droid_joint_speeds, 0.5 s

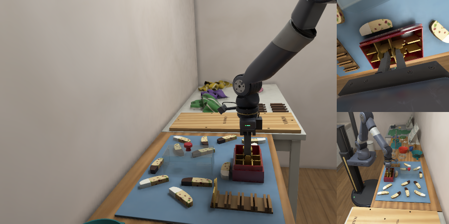R joints 32 40 93 -1 47 142, 432 -233 81, 0 -1 -100, 11 -99 1, 18. Torso joints 505. Base. Camera 360 604 463, 37 -89 -27, -93 -36 -8

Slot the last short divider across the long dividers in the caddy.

[-0.22, -0.17, 0.03, 0.00, 0.13, -0.48, 0.84, 0.000, 0.000, 0.000, 0.000]
